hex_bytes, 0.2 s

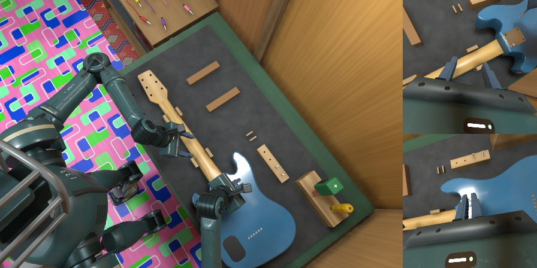R 123 975 67, 48 81 33, 57 1 -82, 8. L -41 1006 201, 64 77 -5, -7 -1 -100, 56. Base. Camera 1128, 0 97 24, 100 0 0

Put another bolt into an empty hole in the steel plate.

69D80073D800800800F278008008008008008007D2800800800
